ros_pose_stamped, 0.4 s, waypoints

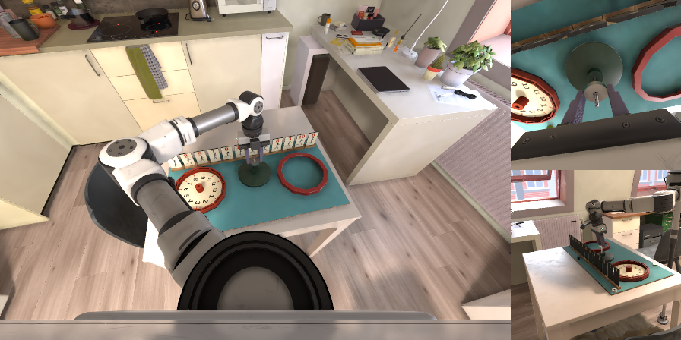R 707 4 853, -19 -4 -98, 20 -98 0, 40. Base. Head 0 54. Camera 243 0 1423, 59 0 -81, 0 -100 0
pose: {position: {x: 0.7069, y: 0.0043, z: 0.8531}, orientation: {x: 0.990, y: 0.101, z: -0.095, w: 0.010}}
gripper: {position: 0.0397}
base: {forward: 0.0000, left: 0.0000, turn_left: 0.000}
head: {pan: 0.000, tilt: 0.945}

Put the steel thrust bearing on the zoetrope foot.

pose: {position: {x: 0.7069, y: 0.0044, z: 0.8204}, orientation: {x: 0.990, y: 0.101, z: -0.096, w: 0.011}}
gripper: {position: 0.0301}
